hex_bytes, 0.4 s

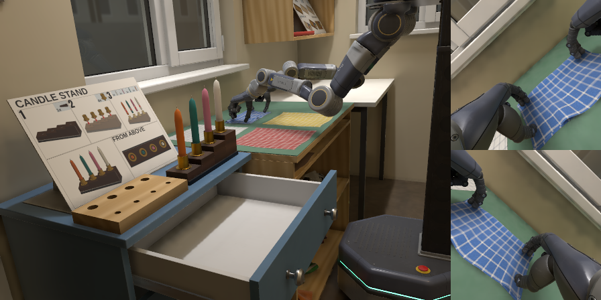R 136 337 1781, -21 98 8, -92 -22 33, 47, tips 15 16 125, 24 78 125, 6 78 125, -10 40 66, -21 39 60. L 39 338 1607, -18 98 13, 77 22 -59, 47, tips 15 -16 124, 24 -78 125, 7 -78 125, -10 -41 66, -21 -39 60. Base. Camera 1121, -2 29 96, 100 8 0

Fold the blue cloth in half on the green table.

8098007548008008007CF7F37FF7FF8008008008008008008008008008008008008077FD7488008008007CD800800800800800800800800800800800800800800800800800800
